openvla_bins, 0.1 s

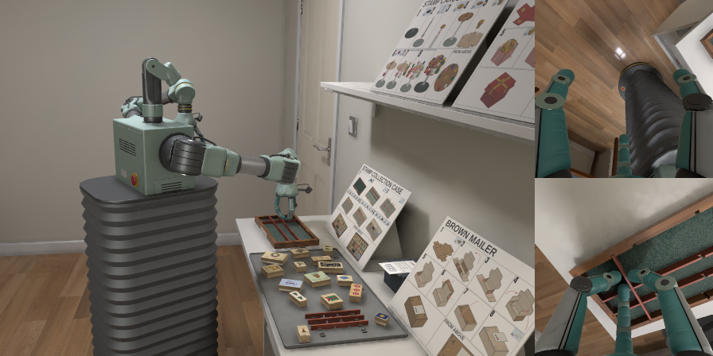R 82 159 1994, 1 98 19, -67 15 -73, 13, tips 0 -14 146, 13 7 147, -13 7 146. L -344 -130 2048, -1 97 25, 100 3 -7, 142, tips 0 82 147, 71 -41 147, -71 -41 147. Base. Camera 1507, 2 -97 -25

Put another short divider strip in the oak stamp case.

129 123 126 128 128 128 29 128 126 129 130 129 128 127 128 129 128 128 128 128 128 128 255 128 128 128 128 128 128 128 128 128 128 128 128
